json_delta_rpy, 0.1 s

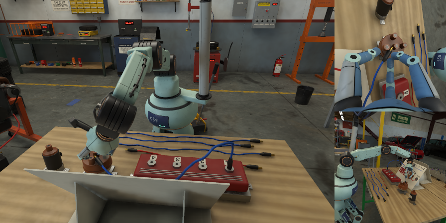R 575 117 155, -16 -63 -76, -99 15 8, 20, tips 0 -34 147, 9 5 147, -9 5 147. Base. Camera 900 594 555, -76 -48 -44, -53 85 -1

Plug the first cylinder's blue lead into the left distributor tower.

{"arm": {"position": {"x": -1.1, "y": 0.0, "z": -5.3}, "rotation": {"roll": 0.2, "pitch": 0.5, "yaw": -0.4}}}
